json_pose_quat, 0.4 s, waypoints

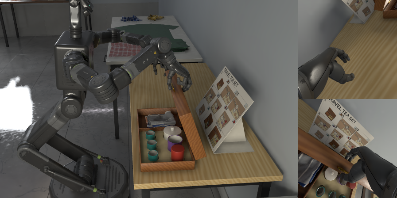R 508 -348 276, -12 -1 -99, 99 0 -12, 48, tips 15 15 125, 24 78 125, 6 78 125, -10 40 66, -21 39 59. L 492 233 113, 0 0 -100, -90 43 0, 45, tips 15 -17 125, 24 -77 125, 6 -77 126, -10 -40 66, -21 -39 60. Base. Camera 300 -1622 870, 5 89 -45, 100 -7 -1
{"right": {"position": [0.508, -0.348, 0.276], "rotation": [0.040, -0.705, -0.707, 0.045], "gripper": 0.048, "thumb": [0.015, 0.015, 0.125], "index": [0.024, 0.078, 0.125], "middle": [0.006, 0.078, 0.125], "ring": [-0.010, 0.040, 0.066], "little": [-0.021, 0.039, 0.059]}, "left": {"position": [0.492, 0.233, 0.113], "rotation": [0.001, 0.535, -0.845, 0.001], "gripper": 0.045, "thumb": [0.015, -0.017, 0.125], "index": [0.024, -0.077, 0.125], "middle": [0.006, -0.077, 0.126], "ring": [-0.010, -0.040, 0.066], "little": [-0.021, -0.039, 0.060]}, "base": [0.000, 0.000, 0.000]}

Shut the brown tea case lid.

{"right": {"position": [0.482, -0.348, 0.269], "rotation": [0.004, -0.706, -0.708, 0.009], "gripper": 0.049, "index": [0.024, 0.079, 0.126], "little": [-0.021, 0.039, 0.060]}, "left": {"rotation": [0.001, 0.535, -0.845, 0.002]}}
